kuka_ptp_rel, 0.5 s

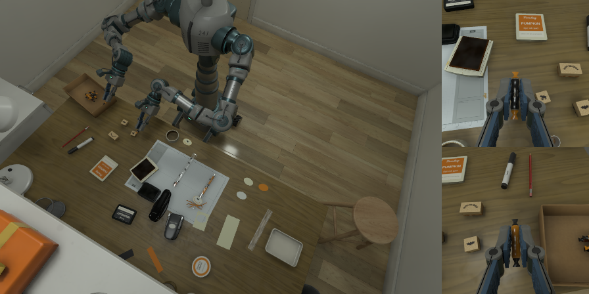R joints 52 50 -54 128 22 -82 -118, 553 -211 128, 78 1 -62, 0 -100 -1, 10. L joints 68 23 -74 114 16 -94 -105, 572 30 130, 79 0 -61, 0 -100 0, 10. Torso joints 277. Base. Camera 800 583 1099, -36 -18 -92, -59 81 8

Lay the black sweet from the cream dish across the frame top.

R: PTP_REL {A1 0.05, A2 -0.10, A3 -0.04, A4 -0.02, A5 -0.03, A6 -0.10, A7 -0.01}
R: GRIP(8.5)
L: PTP_REL {A1 -0.02, A2 0.09, A3 0.03, A4 0.04, A5 0.02, A6 0.06, A7 0.00}
L: GRIP(7.6)
SET_base({forward -3.0, left -123.0, turn_left -1.46})
